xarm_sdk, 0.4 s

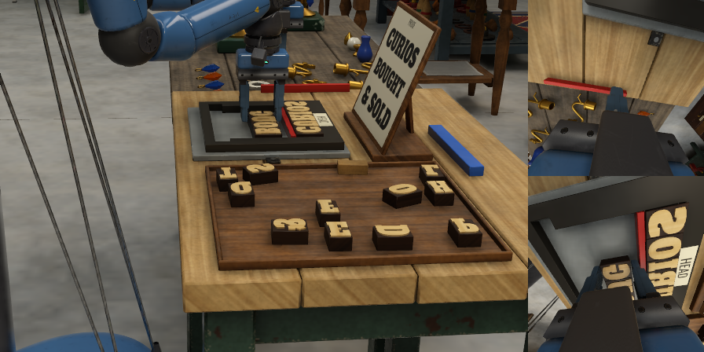R 427 24 35, 0 0 -100, 99 -13 0, 54. L 520 250 82, 0 0 -100, -99 13 0, 0. Base. Camera 39 -1546 536, 23 90 -36, 97 -24 2
right.set_servo_cartesian([427.3, 23.7, 35.0, -179.9, 0.3, 82.6])
right.set_gripper_position(487)
left.set_servo_cartesian([520.0, 250.3, 81.6, -180.0, -0.2, -97.3])
left.set_gripper_position(0)
base.move(0.0, 0.0, 0.0)

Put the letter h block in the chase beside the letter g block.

right.set_servo_cartesian([445.7, -13.9, 72.4, -180.1, 0.1, 74.2])
left.set_servo_cartesian([520.0, 250.2, 81.7, -180.0, -0.2, -97.3])
base.move(0.1, -0.1, 0.0)
